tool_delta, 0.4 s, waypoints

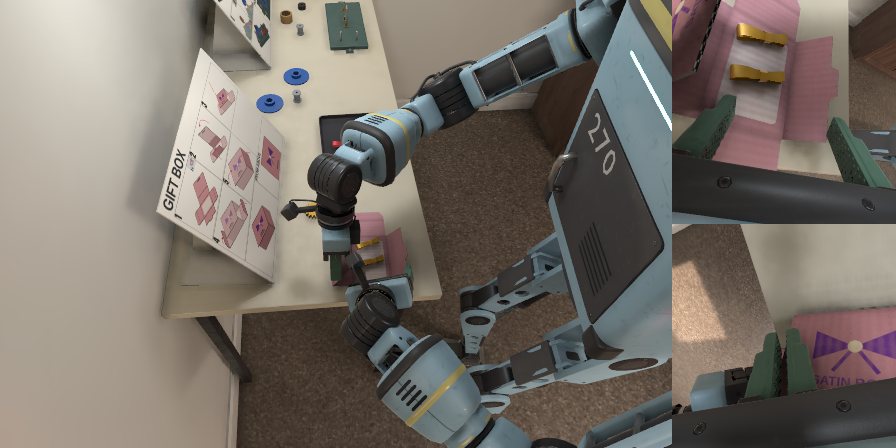R 5 737 376, 1 93 -37, -3 37 93, 7. L 106 762 381, 23 65 72, 94 -35 2, 84. Base. Camera 1574, 1 83 55, 100 -1 0

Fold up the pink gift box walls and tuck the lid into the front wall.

R514512528500499501501 L489489507514498511486 B500500500
